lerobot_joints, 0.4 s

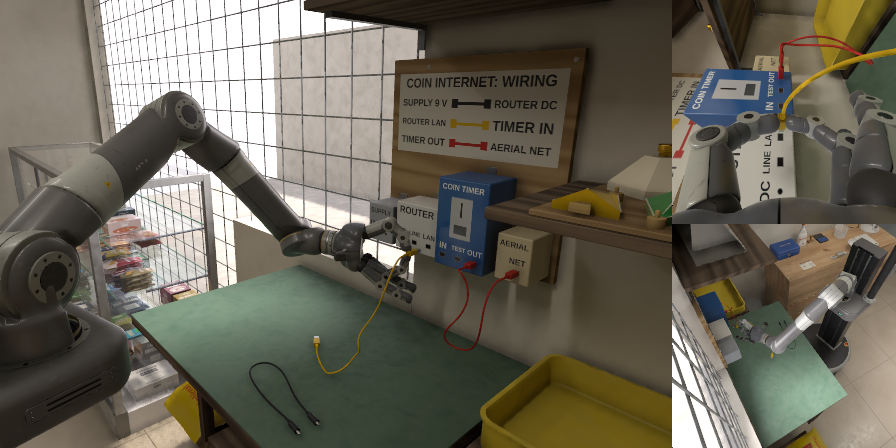R joints -18 57 -24 91 -109 76 -54, 734 -260 1033, 29 -96 -4, -1 4 -100, 6, tips 0 -17 157, 30 94 177, 0 12 160, -30 94 177. Torso joints 762. Camera -170 -693 1384, 79 55 -27, 58 -82 0
{"j1.pos": -17.9, "j2.pos": 57.2, "j3.pos": -24.2, "j4.pos": 91.0, "j5.pos": -109.5, "j6.pos": 76.1, "j7.pos": -53.8, "grip.pos": 4, "thumb_x.pos": 0.0, "thumb_y.pos": -17.3, "thumb_z.pos": 157.4, "index_x.pos": 30.3, "index_y.pos": 93.8, "index_z.pos": 176.9, "middle_x.pos": 0.0, "middle_y.pos": 11.9, "middle_z.pos": 160.3, "ring_x.pos": -30.3, "ring_y.pos": 93.8, "ring_z.pos": 176.7, "t1.pos": 762.2}

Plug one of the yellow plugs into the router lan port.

{"j1.pos": -16.3, "j2.pos": 58.1, "j3.pos": -23.5, "j4.pos": 86.6, "j5.pos": -107.7, "j6.pos": 74.5, "j7.pos": -56.6, "grip.pos": 0, "thumb_x.pos": 0.0, "thumb_y.pos": -9.0, "thumb_z.pos": 152.2, "index_x.pos": 30.3, "index_y.pos": 93.6, "index_z.pos": 177.0, "middle_x.pos": 0.0, "middle_y.pos": -1.4, "middle_z.pos": 153.5, "ring_x.pos": -30.3, "ring_y.pos": 94.4, "ring_z.pos": 176.4, "t1.pos": 762.1}
